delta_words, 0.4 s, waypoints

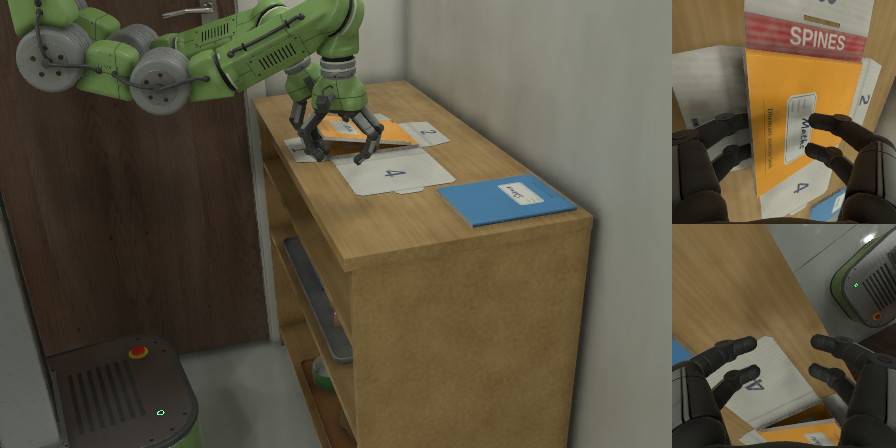R -13 470 1231, -1 100 0, -95 0 31, 55, tips 18 -35 135, 18 35 135, -18 36 136, -18 -36 136. L -31 502 1498, 41 90 10, 88 -43 23, 48, tips 18 32 132, 18 -33 131, -18 -33 132, -18 32 131. Base. Camera 545, -2 44 90, 100 5 0

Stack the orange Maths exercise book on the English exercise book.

R left 1 up 1 tipaway 0 close 1t500499501i500501500m500500500r500500500 L left 13 down 10 near 4 open 21t500508511i500487516m500491511r500510511 B500500500
